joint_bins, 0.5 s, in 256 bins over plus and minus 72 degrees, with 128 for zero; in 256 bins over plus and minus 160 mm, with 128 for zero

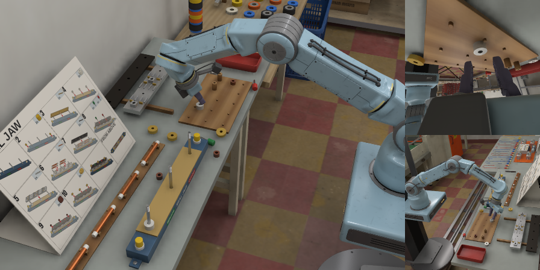R joints -3 58 -9 63 -39 92 -71, 661 -79 53, -31 -31 -90, 71 -70 0, 33. Torso joints 505. Base. Camera 238 1097 1003, 25 -71 -66, -94 -33 0

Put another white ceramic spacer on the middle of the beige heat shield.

128 129 128 128 129 126 130 118 128 128 128 128
